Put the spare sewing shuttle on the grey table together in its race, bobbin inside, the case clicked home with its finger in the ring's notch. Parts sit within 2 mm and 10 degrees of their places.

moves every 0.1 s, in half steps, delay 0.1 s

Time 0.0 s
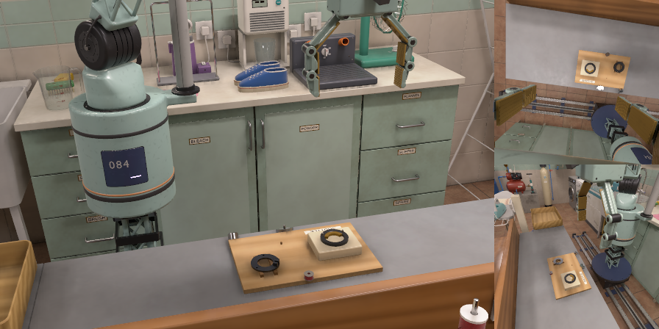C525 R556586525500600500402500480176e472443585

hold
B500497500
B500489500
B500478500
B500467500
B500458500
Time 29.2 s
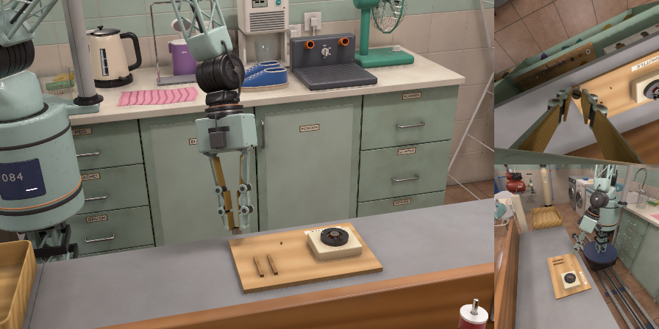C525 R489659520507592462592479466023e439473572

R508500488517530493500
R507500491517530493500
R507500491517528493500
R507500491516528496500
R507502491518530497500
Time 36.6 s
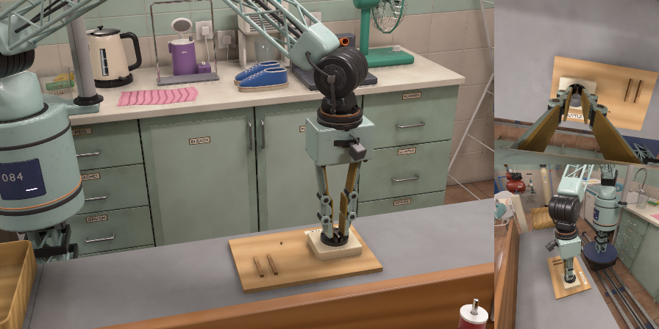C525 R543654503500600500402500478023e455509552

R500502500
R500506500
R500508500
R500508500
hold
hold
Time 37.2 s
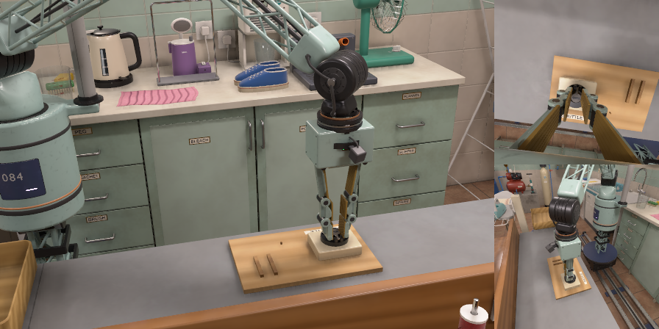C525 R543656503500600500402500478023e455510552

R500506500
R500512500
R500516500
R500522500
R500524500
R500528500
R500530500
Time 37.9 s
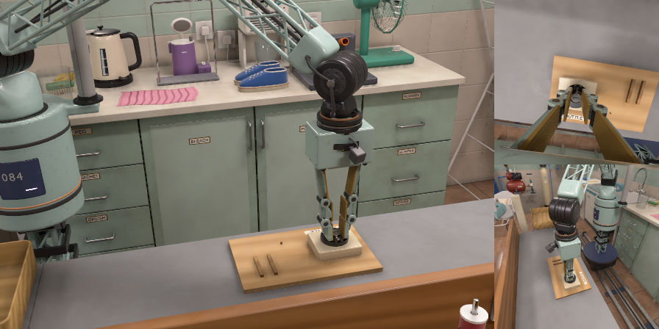C525 R543656503500600500402500478023e455510552

hold
hold
R500522500
R500514500
R500506500
R500500500
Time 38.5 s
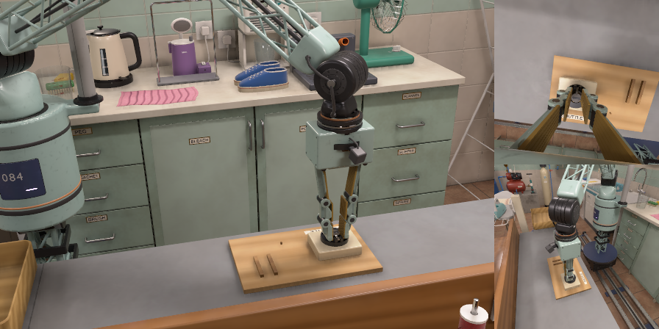C525 R543656503500600500402500478023e455510552

R500498500
R500496500
hold
hold
hold
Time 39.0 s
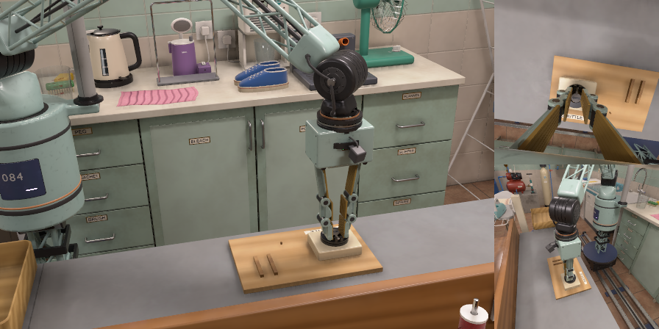C525 R543655503500600500402500478023e455509552

R500502500
R500504500500500500510
R500502500500500500508
hold
hold
R500500500
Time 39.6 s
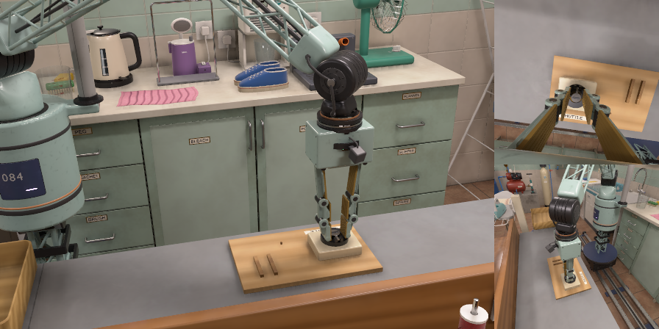C525 R543656503500600500402500478031e455510552

R500486500
R502468499500500500540
R500444500500500500540
R500426500500500500540
R500412500500500500540
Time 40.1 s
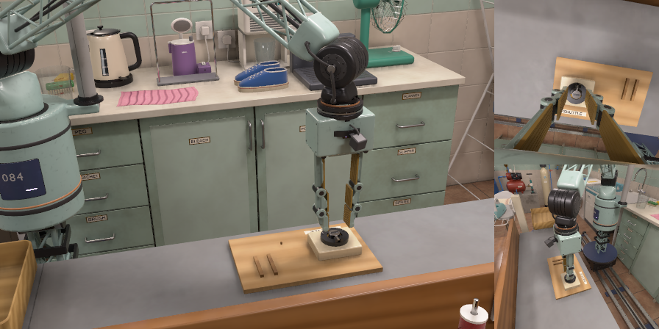C525 R543647503500600500402500478051e453506553

R500412500503500501540
R500432500503500501527
R497456499501500502500
R500480500
hold
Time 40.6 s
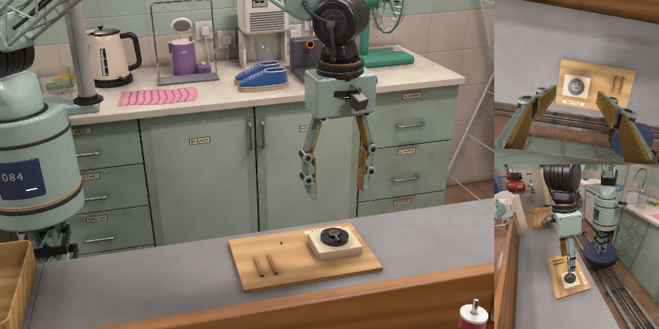C525 R543629503500600500402500478100e449496555

hold
hold
hold
hold
hold
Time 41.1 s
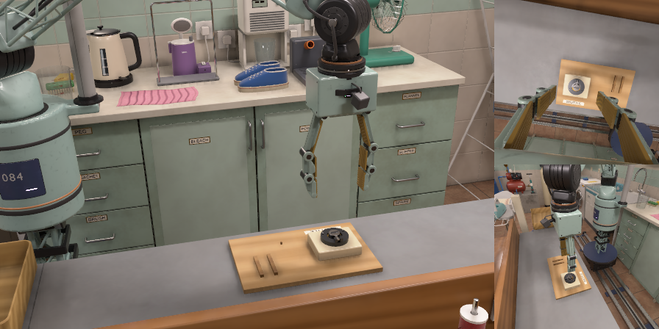C525 R544628503500600500402500478100e449496555

hold
hold
hold
hold
hold
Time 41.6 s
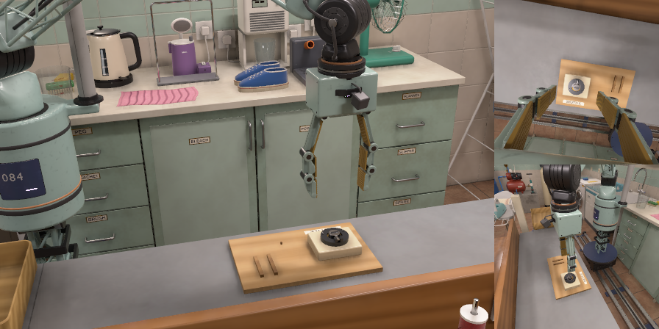C525 R544628503500600500402500478100e449496555

done
